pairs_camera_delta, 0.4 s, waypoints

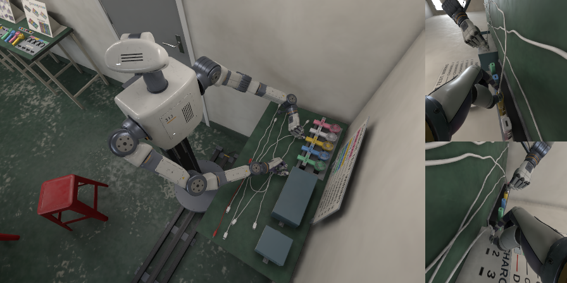R 397 166 1201, 80 55 24, 46 -81 36, 3, tips 15 33 124, 16 59 125, 7 45 63, -10 43 56, -22 42 51. L 531 -33 1299, 73 67 13, 56 -69 45, 2, tips 15 -35 124, 17 -58 125, 7 -45 63, -10 -43 56, -22 -42 51. Base. Camera 1214, -11 -50 -86

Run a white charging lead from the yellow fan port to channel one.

R: position x=+3 y=+2 z=-1 rotation rx=+0.0 ry=+0.0 rz=+0.1 grip=-3 thumb thumb_x=+3 thumb_y=+27 thumb_z=-12 index index_x=+5 index_y=-26 index_z=-13 middle middle_x=+0 middle_y=+0 middle_z=+0 ring ring_x=+0 ring_y=+0 ring_z=+0 little little_x=+0 little_y=+0 little_z=+0 | L: position x=+3 y=+1 z=-1 rotation rx=+0.8 ry=+0.9 rz=+0.0 grip=-2 thumb thumb_x=+1 thumb_y=-18 thumb_z=-7 index index_x=+2 index_y=+18 index_z=-7 middle middle_x=+0 middle_y=+0 middle_z=+0 ring ring_x=+0 ring_y=+0 ring_z=-1 little little_x=+1 little_y=+1 little_z=+0 | base forward=+0 left=+0 turn_left=+0.0
